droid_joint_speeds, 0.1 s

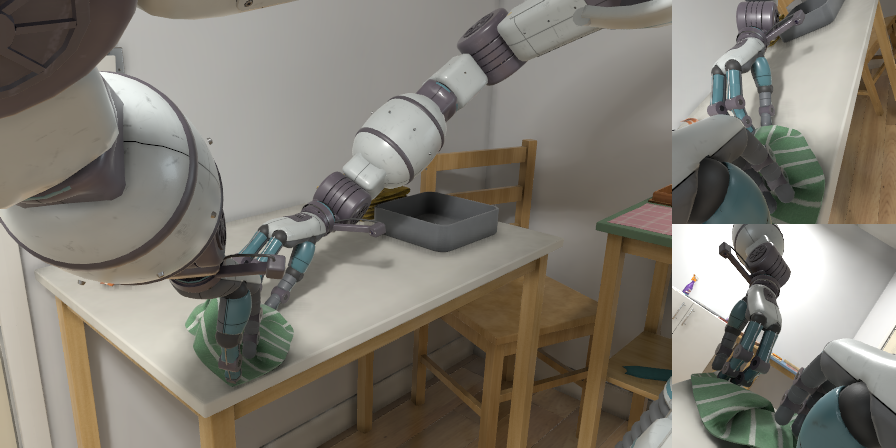R joints 88 29 -119 94 31 23 30, 537 146 35, 0 61 -80, 0 80 61, 34, tips 21 31 153, 30 86 154, 6 86 155. L joints 63 80 -89 123 64 -21 -9, 435 288 30, 3 -4 -100, -57 82 -5, 32, tips 21 -32 153, 30 -84 155, 6 -84 154. Torso joints 526. Camera -117 753 439, 61 -73 -30, -77 -64 0

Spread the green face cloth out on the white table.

[-0.02, -0.03, 0.03, -0.01, 0.00, -0.03, -0.01, 0.69, 0.000, 0.000, 0.000, 0.000, 0.000, 0.000, 0.000, 0.000, 0.000, -0.04, 0.00, 0.00, 0.01, -0.10, 0.04, 0.06, 0.73, 0.000, 0.000, 0.000, 0.000, 0.000, 0.000, 0.000, 0.000, 0.000, 0.000]
